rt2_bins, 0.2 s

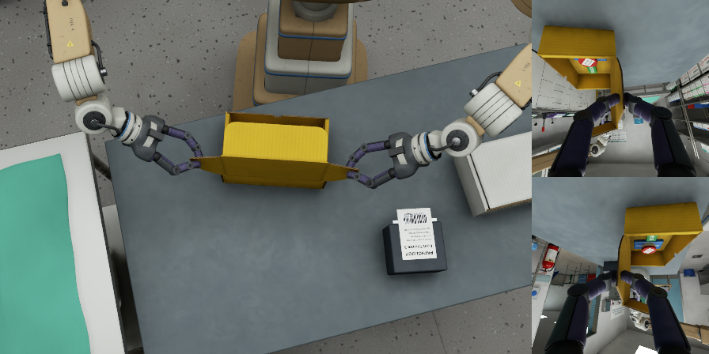R 509 -248 185, 17 75 -64, -98 18 -4, 0, tips 0 -9 146, 0 6 147. L 512 83 185, 15 -76 -64, 99 16 4, 0, tips 0 9 146, 0 -7 147. Base. Camera 807 -81 1280, -24 -2 -97, -6 100 0

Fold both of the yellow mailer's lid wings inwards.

0 127 128 127 128 128 118 255 128 136 123 128 117 119 127 128 127 128 128 140 255 128 120 123 128 138 119 128 128 128
